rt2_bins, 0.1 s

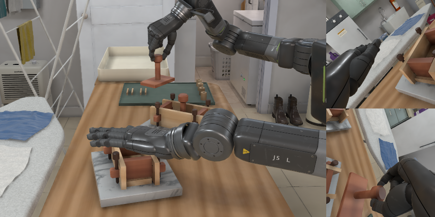R 516 -352 224, 15 -28 -95, 93 37 4, 14, tips 15 26 124, 15 65 125, 6 45 63, -10 43 56, -22 41 51. L 693 133 110, 36 -32 -88, -64 60 -48, 29, tips 55 -104 74, 26 -141 101, 4 -155 100, -17 -145 97, -40 -123 85. Base. Camera 806 837 506, -23 -91 -35, -97 25 0

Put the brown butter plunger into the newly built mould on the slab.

0 135 145 129 128 128 140 254 128 128 128 128 128 128 128 128 128 128 128 128 128 128 128 125 138 128 128 128 133 177 128 128 128 128 128 128 128 128 128 128 128 128 128 128 128 128 128 128
